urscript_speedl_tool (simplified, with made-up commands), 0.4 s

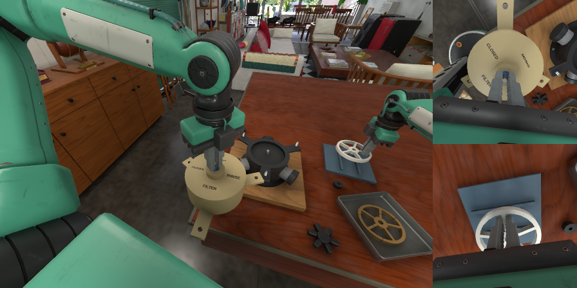R 568 453 465, 0 100 1, -37 1 -93, 5. L -5 282 253, 0 100 0, 84 0 54, 9. Base. Camera 558, 0 67 75, 100 0 0

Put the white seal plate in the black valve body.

right: speedl(in_tool([-0.171, 0.095, -0.150, 0.00, 0.00, -0.05]), a=5)
right: rq_move(255)
left: speedl(in_tool([0.000, 0.000, 0.000, 0.00, 0.00, 0.00]), a=5)
left: rq_move(255)
set_base([0.000, 0.000, 0.000])
